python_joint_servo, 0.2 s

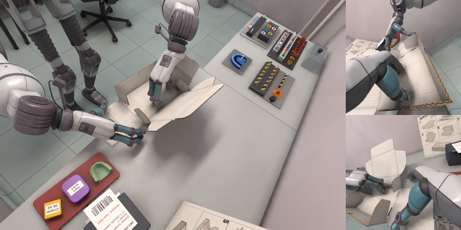R joints 24 18 10 101 65 -69 13, 676 -236 884, 4 81 -59, 100 -4 1, 119, tips 21 -27 144, 30 146 143, 5 146 145. L joints 65 27 -59 93 64 -60 -36, 707 -55 875, 22 -1 -98, -12 99 -3, 70, tips 21 -13 153, 30 -103 155, 6 -103 154. Torso joints 518. Base. Camera 926 -480 1498, -18 50 -85, 80 58 18
right.servo_j([0.419, 0.306, 0.178, 1.754, 1.134, -1.196, 0.234])
right.gripper.move(0.119)
right.move_thumb(0.021, -0.027, 0.144)
right.move_index(0.030, 0.146, 0.143)
right.move_middle(0.005, 0.146, 0.145)
left.servo_j([1.140, 0.468, -1.035, 1.630, 1.120, -1.041, -0.629])
left.gripper.move(0.070)
left.move_thumb(0.021, -0.013, 0.153)
left.move_index(0.030, -0.103, 0.155)
left.move_middle(0.006, -0.103, 0.154)
torso.move(0.518)
base.move(0.000, 0.000, 0.000)

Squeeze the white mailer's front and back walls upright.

right.servo_j([0.505, 0.292, 0.180, 1.594, 1.276, -1.202, 0.103])
right.move_thumb(0.021, -0.030, 0.143)
right.move_index(0.030, 0.144, 0.144)
right.move_middle(0.005, 0.145, 0.145)
left.servo_j([1.124, 0.472, -1.028, 1.625, 1.131, -1.016, -0.645])
left.gripper.move(0.069)
left.move_thumb(0.027, -0.013, 0.154)
left.move_index(0.029, -0.103, 0.155)
torso.move(0.517)
